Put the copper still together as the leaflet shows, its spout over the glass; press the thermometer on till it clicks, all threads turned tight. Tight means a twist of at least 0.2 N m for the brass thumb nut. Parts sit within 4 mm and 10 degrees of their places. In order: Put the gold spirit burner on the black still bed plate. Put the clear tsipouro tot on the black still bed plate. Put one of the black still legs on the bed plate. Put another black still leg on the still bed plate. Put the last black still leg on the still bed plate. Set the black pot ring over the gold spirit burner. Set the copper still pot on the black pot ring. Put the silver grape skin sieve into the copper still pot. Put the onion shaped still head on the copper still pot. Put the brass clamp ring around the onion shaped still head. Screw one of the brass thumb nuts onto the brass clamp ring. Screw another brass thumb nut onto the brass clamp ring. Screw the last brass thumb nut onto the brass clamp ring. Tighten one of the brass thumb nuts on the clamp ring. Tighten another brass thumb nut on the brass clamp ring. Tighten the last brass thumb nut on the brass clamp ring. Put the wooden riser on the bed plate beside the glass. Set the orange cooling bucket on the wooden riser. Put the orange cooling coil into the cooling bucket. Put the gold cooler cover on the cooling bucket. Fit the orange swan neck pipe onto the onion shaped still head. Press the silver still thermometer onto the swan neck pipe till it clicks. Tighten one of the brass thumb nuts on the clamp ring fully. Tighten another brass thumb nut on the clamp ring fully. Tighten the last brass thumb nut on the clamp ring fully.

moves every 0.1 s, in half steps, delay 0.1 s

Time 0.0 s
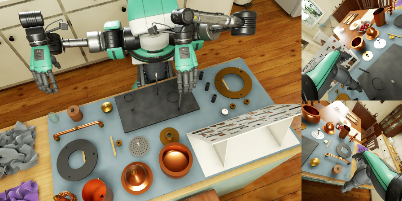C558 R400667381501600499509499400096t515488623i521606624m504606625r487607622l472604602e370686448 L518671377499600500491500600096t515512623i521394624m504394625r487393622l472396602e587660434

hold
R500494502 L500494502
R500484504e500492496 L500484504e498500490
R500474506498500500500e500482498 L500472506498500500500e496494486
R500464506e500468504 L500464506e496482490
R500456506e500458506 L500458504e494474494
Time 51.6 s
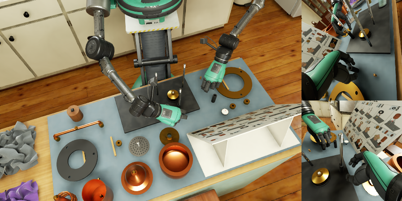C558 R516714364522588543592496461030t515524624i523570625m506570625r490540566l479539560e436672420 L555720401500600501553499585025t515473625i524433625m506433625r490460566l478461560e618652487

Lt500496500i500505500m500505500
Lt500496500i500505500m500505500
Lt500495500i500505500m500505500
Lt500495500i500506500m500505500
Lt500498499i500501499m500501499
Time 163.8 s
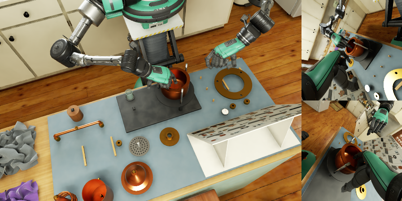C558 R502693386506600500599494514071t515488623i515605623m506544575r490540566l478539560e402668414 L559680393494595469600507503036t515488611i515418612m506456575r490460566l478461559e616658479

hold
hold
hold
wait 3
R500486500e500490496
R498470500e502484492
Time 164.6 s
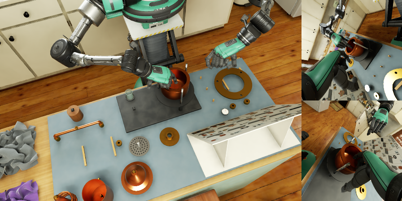C558 R502693386506600500599494514071t515488623i515605623m506544574r490540566l478539560e402668414 L560680393494595469600507503036t515488611i515418612m506456575r490460566l478461559e616658479

R496452496
R494442488t500508501i500491502
R485446468500500502500t500513501i500485502
R473462445t500516501i500482502
R463480427t500514500i500486500
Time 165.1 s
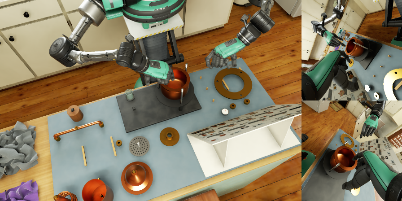C558 R499680381505600499599495514055t515498624i515594625m506544574r490540566l478539560e404663411 L560680393494595469600507503036t515488611i515418612m506456575r490460566l478461559e616658479

R458498415500500502500t500514500i500488500
R456512411t500514500i500488500
R458524413t500513500i500489500
R458536415500500502500t501512499i501488499m500500499r500500499l501500499
R460546419t500498500i500499500m499500500r500500501l501500500
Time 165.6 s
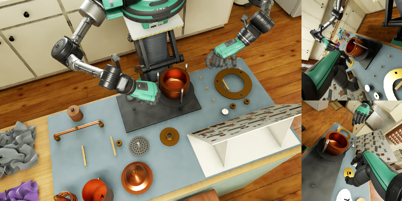C558 R488682358504600500599496514025t515519624i515574625m506544574r490540566l478539560e407662408 L559680393494595469600507503036t515488611i515418612m506456575r490460566l478461559e616658479

R460550419498500502500t500500501i499500500r500500501
R462552421498500504500t501513498i501486497m500500499r500500499l500500499
R465548425t503533490i504468488m501500497r500500497l500500497
R467542433t500505499i500498500m501500500r500500499l500499500
R477530452t499488503i499516504m500500502r500500501l500500501
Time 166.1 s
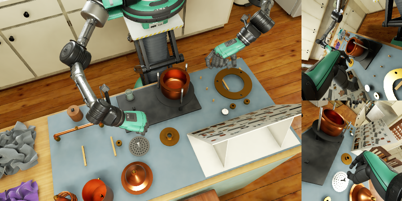C558 R477696337503600501599497514000t517539620i518551619m506544572r490540564l479539558e416663404 L559680393494595469600507503036t515488611i515418612m506456575r490460566l478461559e616658479

R487520470l500500502
R494508486498500502500t499490502
hold
hold
hold
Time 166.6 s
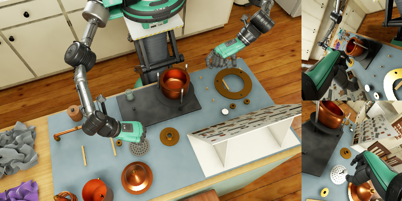C558 R475700331502600500599498514021t515522625i516572626m506544575r490540566l479539560e422662401 L560680393494595469600507503036t515488611i515418612m506456575r490460566l478461559e616658479

hold
hold
R500512500
R500526500
R502540498
R504546498
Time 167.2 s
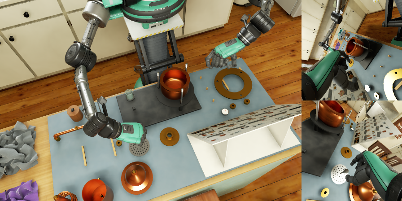C558 R475704331502600500599498514021t515522625i516572626m506544575r490540566l479539560e422663402 L560680393494595469600507503036t515488611i515418612m506456575r490460566l478461559e616658479

R502536500498500502500
R500520500e494502502
hold
R498500500
hold
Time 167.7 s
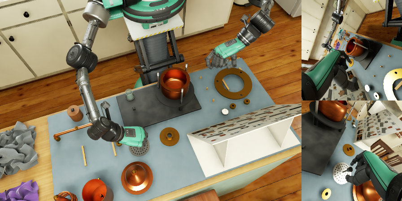C558 R475711331501600499599499514021t515522625i516572626m506544575r490540566l479539560e422665402 L559680393494595469600507503036t515488611i515418612m506456575r490460566l478461559e616659479

hold
Rt500505500i499497500
Rt500507500i499495500
Ri499494500
Rt500506500i500494500
Rt500505500i500494500
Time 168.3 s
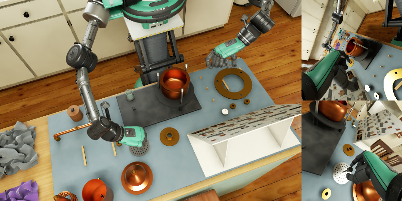C558 R475711331501600499599499514012t515528625i515568626m506544575r490540566l479539560e422665402 L560680393494595469600507503036t515488611i515418612m506456575r490460566l478461559e616659479

Rt500505500i501493500
Rt500505500i501493500
Rt500505500i501493500
Rt501510497i502489497m500500499r500500499l500500499
Rt502521492i503480492m500500497r500500497l500500497
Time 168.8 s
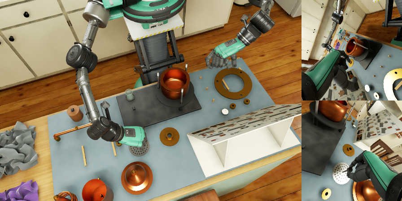C558 R475710331501600499599499514005t515532625i515561627m506544575r490540566l479539560e422665402 L560680393494595469600507503036t515488611i515418612m506456575r490460566l478461559e616659479

Rt503529487i505472486l501500497
Ri505474487m500500497r500500497
Rt504530487i506472487m500500497r500500497l501501498
Rm500500497l501501498
Rm500500497r500500497l500500498
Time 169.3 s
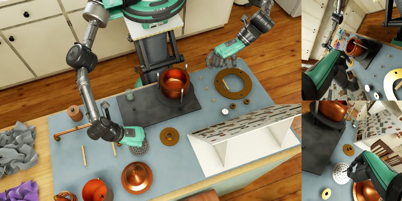C558 R475711331501600499599499514003t515534624i516560626m506544570r490540561l479540556e422665402 L559680393494595469600507503036t515488611i515418612m506456575r490460566l478461559e616659479

Rm500500497r500500497l500500498
R500492500
R502480502m500500497r500501498l500501498
R508462510500498500500
R514446522500494500500m500500497r500501498l500501498
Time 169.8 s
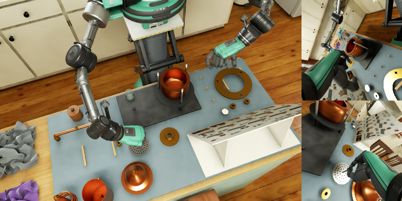C558 R475708331501600499599499514003t515534624i515560626m507544566r490540558l479541553e422665402 L560680393494595469600507503036t515488611i515418612m506456575r490460566l478461559e616659479

R523434536500486500500
R533426551500482500500
R541422559502478500500m500501498r499502499l500501499
R543422563502478500500
R545422565502478500500
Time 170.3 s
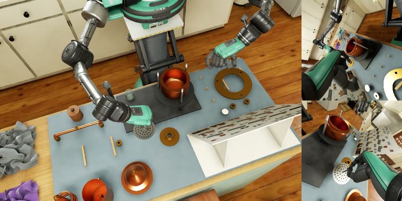C558 R484689344501600499596499529003t515534624i515560626m507545563r490542556l478542551e419661402 L559680393494595469600507503036t515488611i515418612m506456575r490460566l478461559e616659479

R543422565502476500500e510476492
R545420565502476500500e518474488
R545424565500476500500e522476488
R547434567500476500500
R549442569502478498500
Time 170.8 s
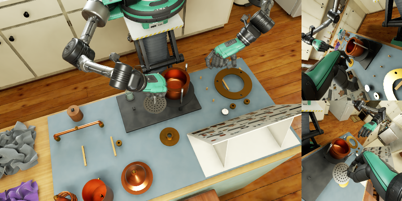C558 R496668361501600499587500550003t515534624i515560626m507545562r490543556l478542551e422656400 L559680393494595469600507503036t515488611i515418612m506456575r490460566l478461559e616658479

R553462575502478500500
R556480581502478500500
R558496583502478500500
R554508577500478500500
R543522559500480500500
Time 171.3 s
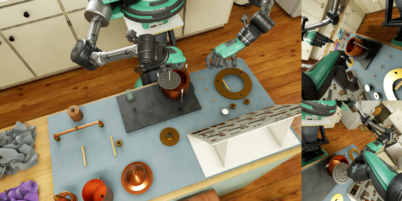C558 R511661383501600500574500567003t515534624i515560626m507545562r490543556l478542551e431655397 L560680393494595469600507503036t515488611i515418612m506456575r490460566l478461559e616658479

R529530541502484498500e512514500
R514532520502490498500
R504526506
R500514502
hold
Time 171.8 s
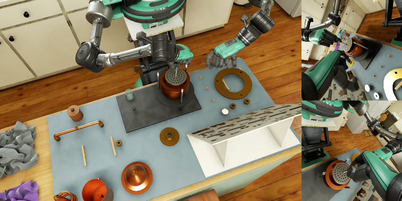C558 R517669390501600500567499574003t515534624i515560626m507545562r490543556l478542551e434659397 L559680393494595469600507503036t515488611i515418612m506456575r490460566l478461559e616659479

hold
hold
hold
R498502498
R498508500
R498512500
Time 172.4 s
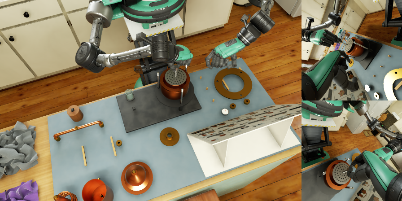C558 R516669390502600500567499574003t515534624i515560626m507545562r490543556l478542551e434659398 L560680393494595469600507503036t515488611i515418612m506456575r490460566l478461559e616659479

R498516500
R500518500
R500522500
R500536500
R500550500
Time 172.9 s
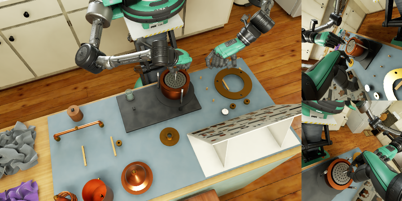C558 R516675390502600500567499574003t515534624i515560626m507545562r490543556l478542551e433662398 L560680393494595469600507503036t515488611i515418612m506456575r490460566l478461559e616659479

R500558500
R500560500
R500552500
R500538502
R500524502
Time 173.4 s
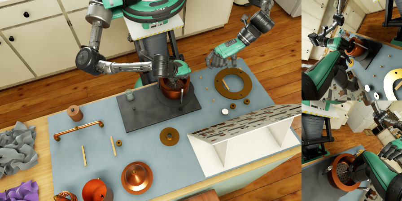C558 R516690390501600500567499574003t515534624i515560626m507545562r490543556l478542551e431668401 L560680393494595469600507503036t515488611i515418612m506456575r490460566l478461559e616659479

R500512500
R500504500
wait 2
R500502500t502515495i502485495
Rt501500500i500499500
Rt500499500i500501500
Rt500499500i500501500
Rt500499500i500502500
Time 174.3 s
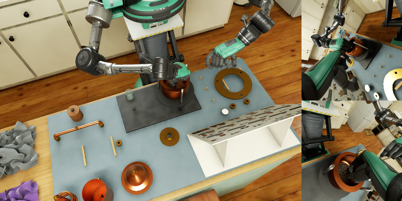C558 R516693390502600500567499574006t515532625i515562626m507545562r490543556l478542551e430670402 L560680393494595469600507503036t515488611i515418612m506456575r490460566l478461559e616659479

Rt500498500i500502500
Rt500491499i499508499m500499504r500500503l500498503
Rt500492499r500499504l500499503
Rt500495500i500504500m500499508r500498507l501498506
Rm500500505l501499503
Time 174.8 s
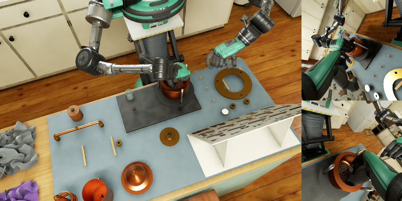C558 R516693390501600500567499574017t515524624i515570625m507544566r490542559l478541553e430670402 L560680393494595469600507503036t515488611i515418612m506456575r490460566l478461559e616659479

Rr500500504
Rm500500502r500500502l500500502
Rm499500502r500500502
Rr500500502
Rm500500502r500500502l501500502
R500492500m500500502
R500478500m500500502
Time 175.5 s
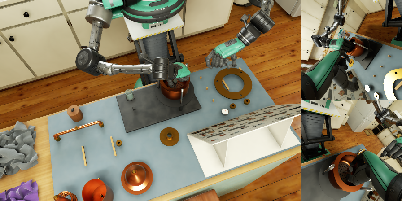C558 R516693390502600500567499574017t515524624i515569626m506544572r490541566l478540558e430670402 L560680393494595469600507503036t515488611i515418612m506456575r490460566l478461559e616659479

R500460500l500499501
R500442502m500500501
R500440500e506470488
R500452500
R498472500
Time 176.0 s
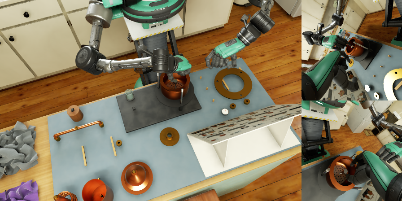C558 R516682390502600500567499574017t515524624i515569626m506543574r490541566l478539560e432665400 L560680393494595469600507503036t515488611i515418612m506456575r490460566l478461559e616659479

R500488500
hold
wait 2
Rt500499500i500502500m500500501
Rt500492501i500511501m500500509r500498505l501500501
Rt500479501i502522501m498513533r500499523l502497513
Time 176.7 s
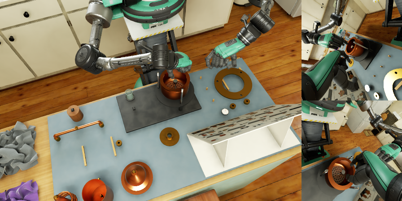C558 R516678390502600500567499574017t515524624i515570626m506543574r490541566l478539560e432663399 L560680393494595469600507503036t515488611i515418612m506456575r490460566l478461559e616659479

Rt500470500i502529499m497542548r497525549l499510537
Rt501472498i505523498m498555540r497556549l493541546
Ri504515497m500547518r498558530l491562529
Rm501527502r500539507l494551507
Rm500512499r501520498l499526495
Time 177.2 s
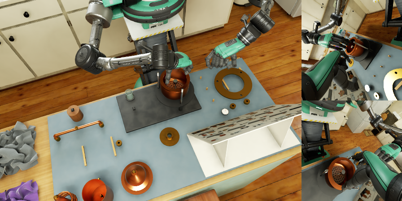C558 R516678390502600500567499574093t515490624i520603625m504594627r487586623l473574609e432663399 L560680393494595469600507503036t515488611i515418612m506456575r490460566l478461559e616659479

Rr500511499l501510496
hold
R498496500500502500500t500504501i501499500r500499500l500502499
R498488500500506500500t500503501i500497501m500497500
R496480494500514498500i500497501
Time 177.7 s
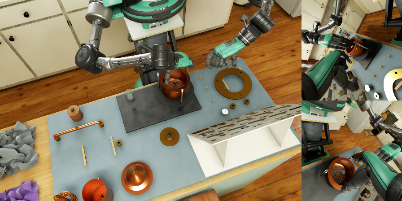C558 R516678390502600500568499574096t516489623i521605624m504606626r487606622l472602603e432663399 L560680393494595469600507503036t515488611i515418612m506456575r490460566l478461559e616659479

R490476482500524498500
R485480466500532500500l500499501
R479488452500536500500
R473496443500538500500l500501500
R471500439500538500500l500501500
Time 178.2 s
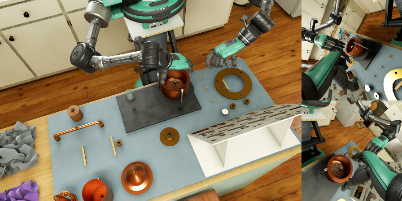C558 R513673383502600500583498556096t515491624i521603625m504603626r488604622l472602604e427661399 L560680393494595469600507503036t515488611i515418612m506456575r490460566l478461559e616659479

R471500439500538500500
R473498437500538500500
R473498437500538500500
R471500439500536500500
R471502439500536500500
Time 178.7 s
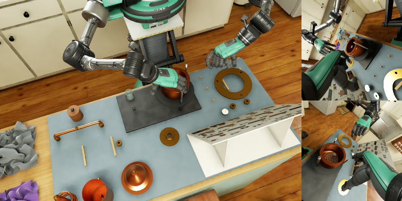C558 R505673366502600500597498522096t515491624i521603625m504603626r488604622l472602603e420660401 L560680393494595469600507503036t515488611i515418612m506456575r490460566l478461559e616659479

R473502439500538500500
R473506439498538500500
R473510441498538500500e482490506
R473516441500538500500
R471516439500538500500
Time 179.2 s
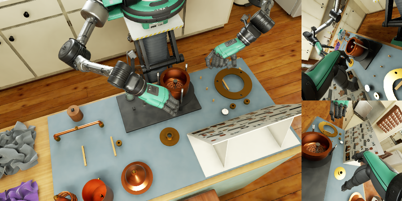C558 R498675349502600500599498487096t515491624i521603625m504603626r488604622l472602603e416658402 L560680393494595469600507503036t515488611i515418612m506456575r490460566l478461559e616658479

R473520441500538502500
R473520441498538502500
R475518441498538500500
R473518441500538500500
R473518441500538500500
